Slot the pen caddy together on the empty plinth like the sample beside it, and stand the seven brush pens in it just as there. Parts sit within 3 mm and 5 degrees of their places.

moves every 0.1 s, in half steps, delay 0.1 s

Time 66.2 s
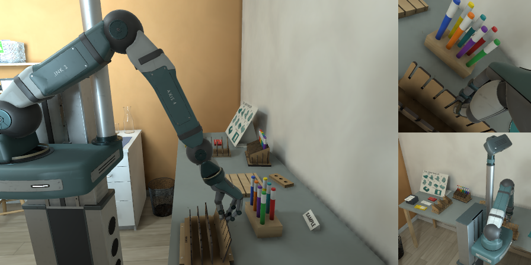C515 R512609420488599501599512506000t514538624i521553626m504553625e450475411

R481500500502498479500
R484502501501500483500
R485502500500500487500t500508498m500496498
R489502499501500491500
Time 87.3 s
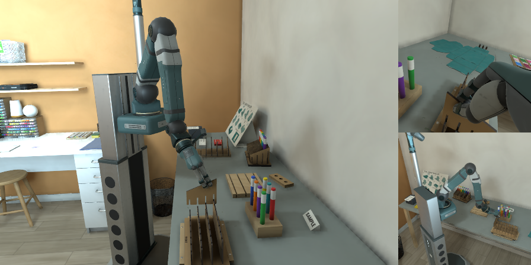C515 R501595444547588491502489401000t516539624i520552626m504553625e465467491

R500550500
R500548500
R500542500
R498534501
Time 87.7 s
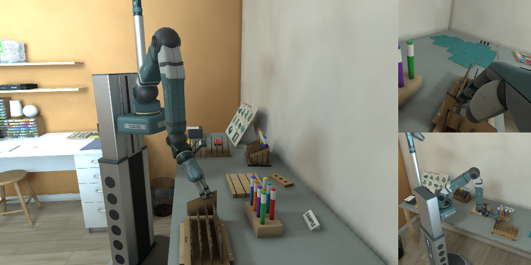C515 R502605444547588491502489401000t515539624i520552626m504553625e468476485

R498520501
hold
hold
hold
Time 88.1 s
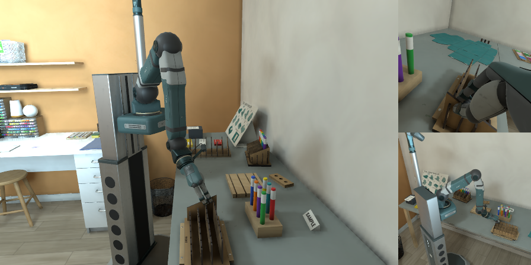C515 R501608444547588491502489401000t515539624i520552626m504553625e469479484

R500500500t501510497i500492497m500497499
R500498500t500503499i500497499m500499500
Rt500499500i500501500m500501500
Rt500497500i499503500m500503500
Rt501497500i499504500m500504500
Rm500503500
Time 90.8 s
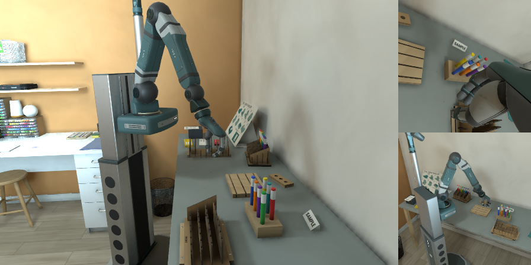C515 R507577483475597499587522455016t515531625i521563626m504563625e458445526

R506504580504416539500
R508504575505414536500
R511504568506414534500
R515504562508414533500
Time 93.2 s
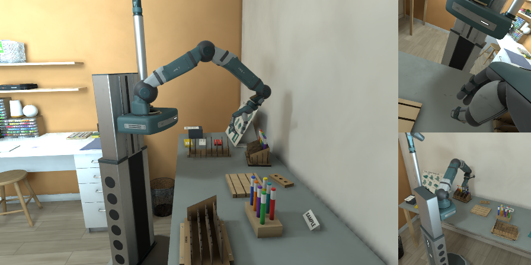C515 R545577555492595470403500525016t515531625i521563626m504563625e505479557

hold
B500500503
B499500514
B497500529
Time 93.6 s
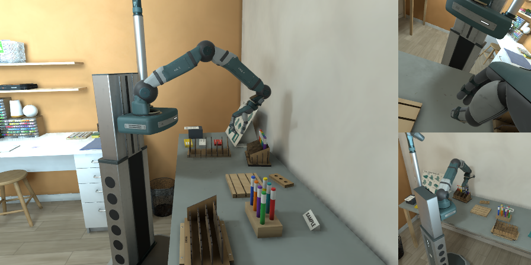C515 R545577557492595470403500524016t515531625i521563626m504563625e505479558

R499498504 B495500544
R497498505 B494500555
B493500564
B492500569
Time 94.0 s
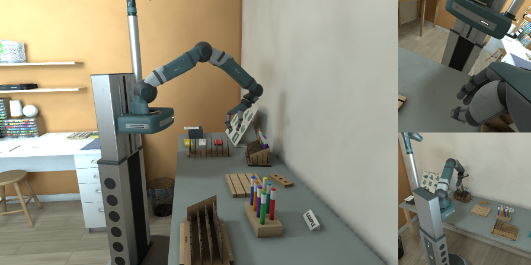C515 R540577578497595469400500508016t515531625i521563626m504563625e500479572

R499500503 B492500571
B493500570
R500500500 B493500564
B494500555
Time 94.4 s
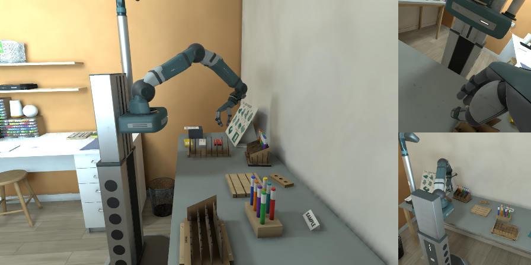C515 R529577604504595469401500487016t515531625i521563626m504563625e491479590

B495500544
R501500497 B497500531
B498500515
R503500495
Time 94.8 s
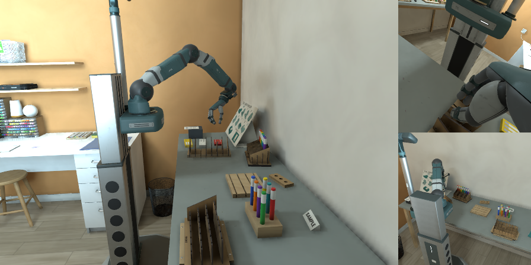C515 R521577615507595469403500477016t515531625i521563626m504563625e485479597

hold
hold
hold
R500504500
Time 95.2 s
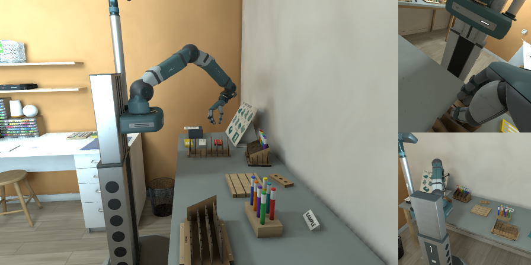C515 R522577614507595469403500477016t515531625i521563626m504563625e485479597

R500522500
R500546500
R501572502
R501590502
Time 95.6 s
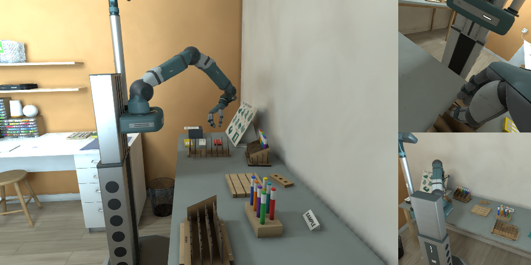C515 R522587614507595469403500477016t515531625i521563626m504563625e488484599

R499594503
R498588501
R500570500
R500548500t500507500i500494500m500495500
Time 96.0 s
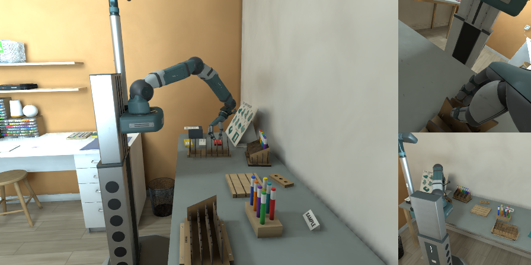C515 R522605615507595469403499477016t515531625i521563626m504563625e492497602

R500526500
R500510500t500507500i500493500m500495500
Rt500507500i500493500m500495500
Rt500506500i500493500m500495500
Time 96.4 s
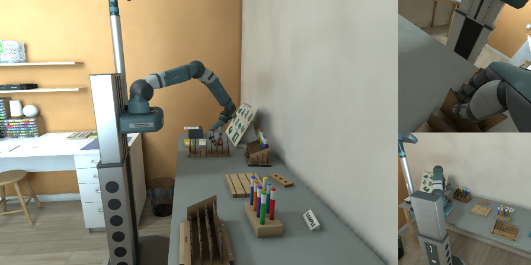C515 R522609615507595469403500477003t515538625i521556627m504557626e493500603

Rt500501499i500498499m500494500
R497500499t500506498i500494498m500500499
R497502499500500500500t500511496i500493497m500500499
Rt501516495i500493497m500500499
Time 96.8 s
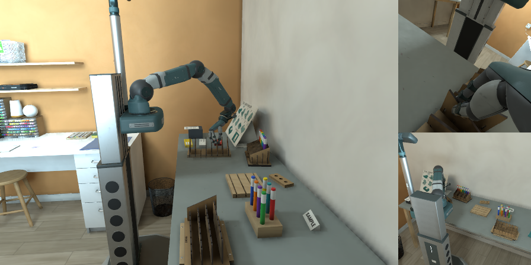C515 R522609615507595469403500477001t515536626i521552626m504553625e492499603

R500500500t501515495
hold
R500480500t501520493i499491496m500498499
R499446498i499491496
R501410489499506496500
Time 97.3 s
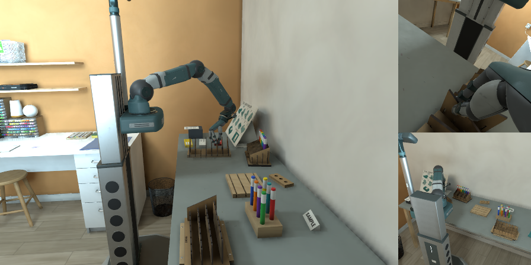C515 R522606614507595469403500477000t516537625i521552626m504552624e492495602

R501386477498512492500
R500390452494524487500t504519493i499494497m501495497
R499408421491542478500
R495440397487556473500
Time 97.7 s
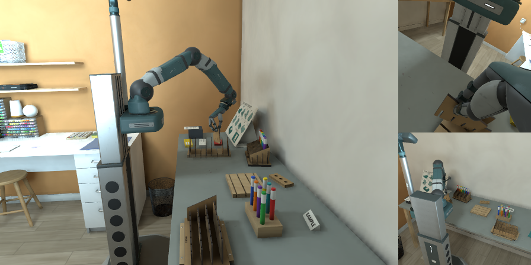C515 R522583606511593465401508492000t514538625i521551626m504554624e486474591

R489474382484568469500
R479496379484576467500
R469500380484580467500
R459500387484580469500
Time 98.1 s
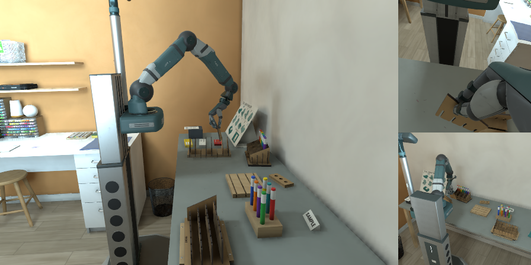C515 R519578579510586450415533540000t514538625i521551626m505554624e480460573

R453500395485580471500
R448500405485582471500
R442500413485584473500
R442500422488584474500t505519493
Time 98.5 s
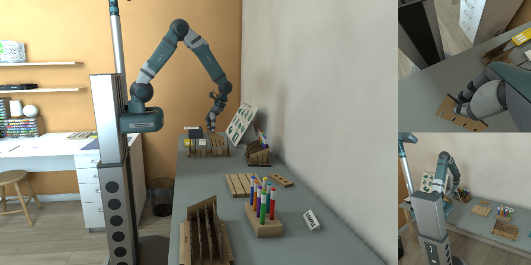C515 R507578556493579439462554575000t514538625i521551626m505554624e470451559

R449500430488584474500
R462498438490584476500
R477498440490584476500
R492498440493584477500
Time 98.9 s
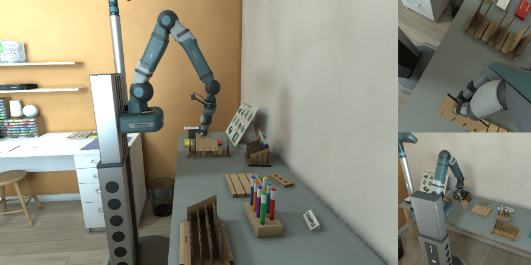C515 R496577540469578445524562575000t514538625i521551626m505554624e459445550

R503498436495584476500
R514498431494584475500
R521498425496584474500
R526498415496584474500
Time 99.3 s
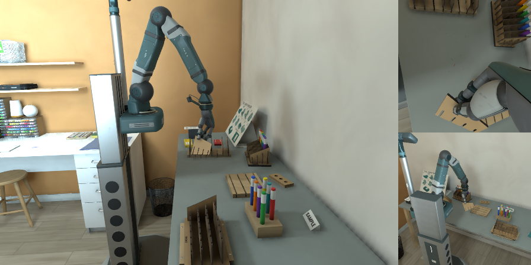C515 R497577526455583467574555539000t514538625i521551626m505554624e455444544

R531498403498584473500t506519493i500494497m500495497
R531498392498582473500
R530498382499582471500i499494497
R526498373499582469500
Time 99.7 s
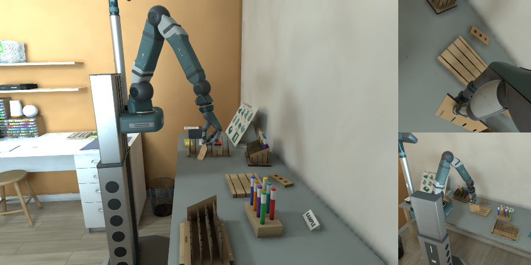C515 R504577506460592495591539483000t515538625i522551626m504553624e455446535

R519498364499580469500i499494497
R510500363499576469500t506519493i500494497m500495498
R501500361498572467500
R490500361498570467500
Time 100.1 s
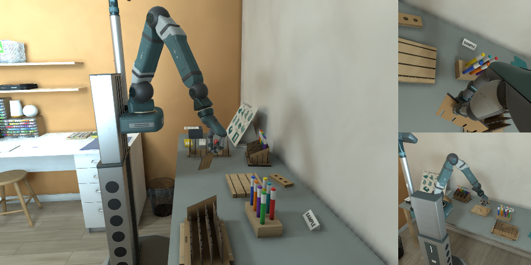C515 R509577479486598513571519432000t515538625i521551626m504553624e456450524

R481500364498566467500
R469504367496562468500
R462510371496560468500
R464524396496548474500
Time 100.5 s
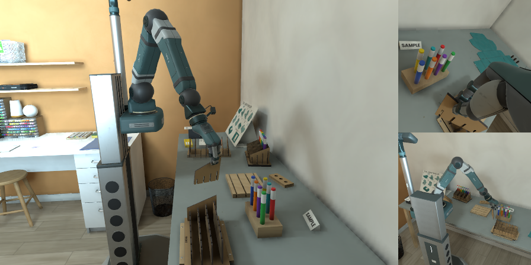C515 R506578450517598511533505406000t515538625i522551626m504553624e454455512

R473544433497528484500
R486544467498514492500
R494524487
R497506497
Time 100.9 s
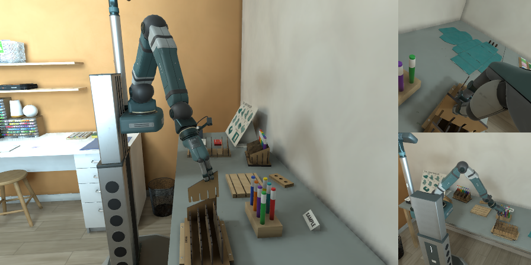C515 R502585437529595506513502401000t515538625i522551626m504553624e455461504

hold
hold
hold
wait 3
R501482502
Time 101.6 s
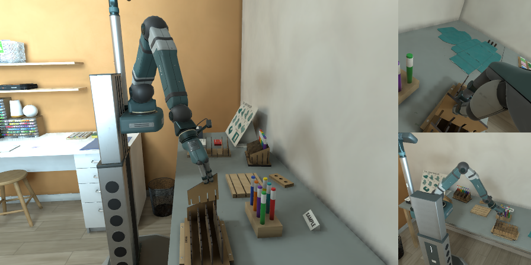C515 R502585437529595505514502401000t515538625i522551626m504553624e455462504

R501458502
R500440500
R500432500t506520493i499495498m500494497
R500444500
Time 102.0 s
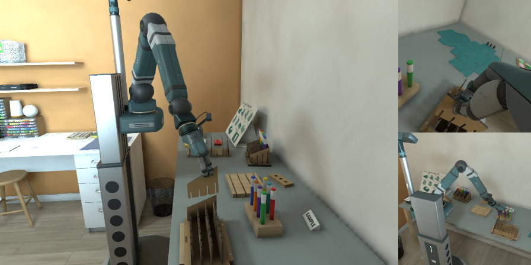C515 R502575437529595505514501401000t515538625i522551626m504553624e451455510

R500462500
R500482500
hold
hold
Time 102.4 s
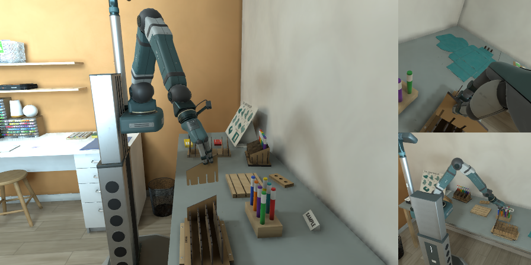C515 R502568437529595505514501401000t516538625i521551626m503553624e450453513

B501500500
B509500501
B524500501
B539500500
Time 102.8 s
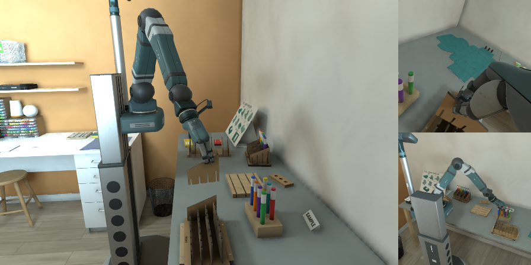C515 R506568438530595506514502401000t516538625i521551626m503553624e455453514

R509502501 B548500500
B551500500
B547500500
B537500500
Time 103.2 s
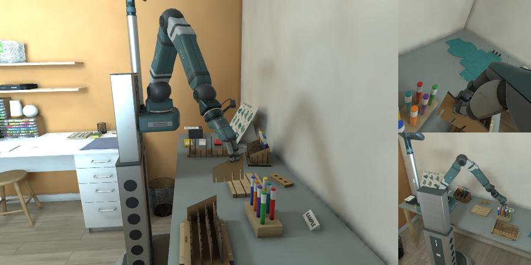C515 R528569441529595506514502401000t516538625i522551626m503553624e476453517

B521500500
hold
hold
hold
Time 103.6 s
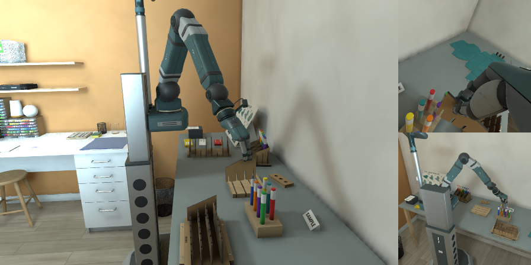C515 R532568441529595506514502401000t516538625i522551626m503553624e481453517

hold
hold
hold
hold
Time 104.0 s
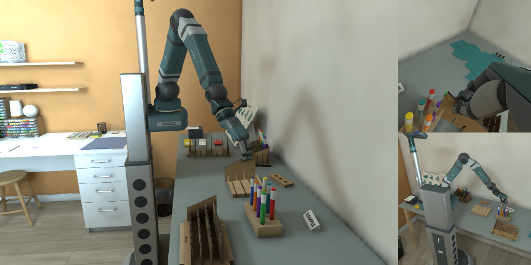C515 R533568442529595506514502401000t516538625i522551626m503553624e481453517

hold
R475498493501504502500
R441496487501510502500
R411496482501514502500i499493497m501494497
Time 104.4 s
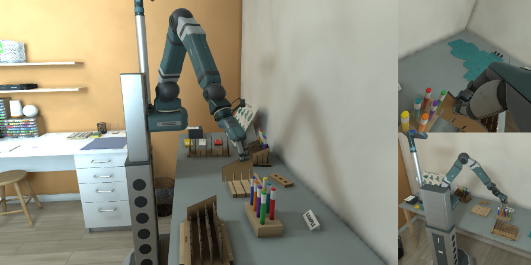C515 R527568440529596505510502401000t516538625i522551626m503553624e478452518

R392502481499518504500
R390532484501518504500
R404562488501516504500
R437578492501510504500
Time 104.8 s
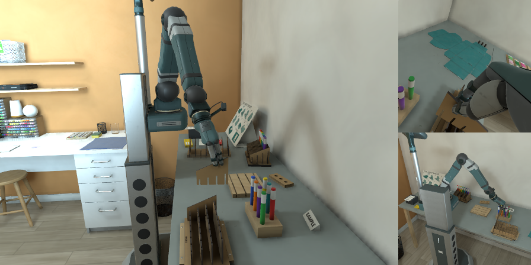C515 R505575437527596502497503400000t516538625i521551626m504552624e472453514

R470572497
R487544500
R494514500
hold
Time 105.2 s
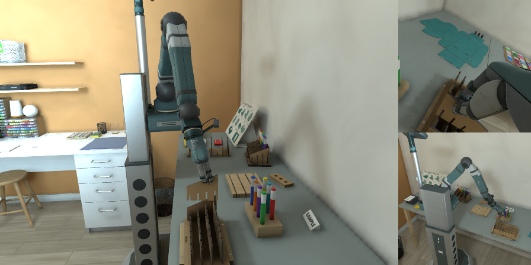C515 R502585437526597501496503400000t516538625i521551626m504552624e473458507

R498500501
hold
hold
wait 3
B496500500
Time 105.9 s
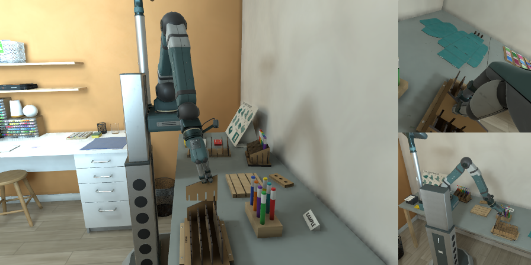C515 R501585437526597501496503400000t516538625i521551626m504552624e473458507

B484500500
B471500500
R491498499 B466500500
B472500500
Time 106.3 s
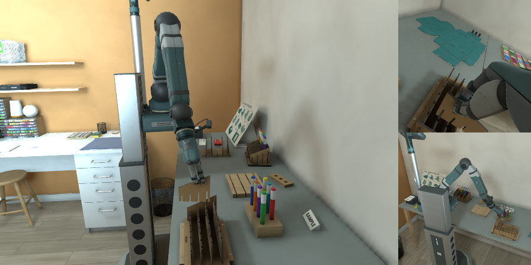C515 R490585435526597501496503400000t516538625i521551626m504552624e462458505

R504500501 B487500501
hold
hold
hold
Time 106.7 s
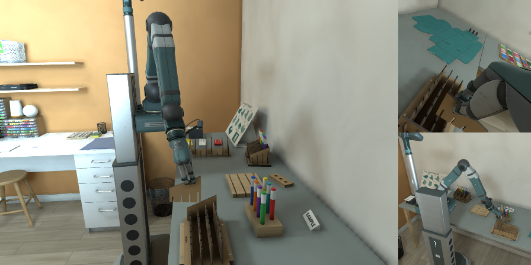C515 R488585435525597501496503400000t516538625i521551626m504552624e459458505

hold
hold
hold
hold
